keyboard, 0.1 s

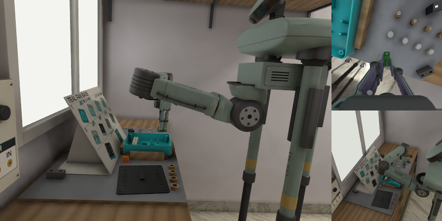R -3 300 1134, -1 100 0, -41 0 91, 15. Base. Camera 1144, 1 19 98, 100 -6 0

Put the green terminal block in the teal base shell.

> r5 s20 q7 x7
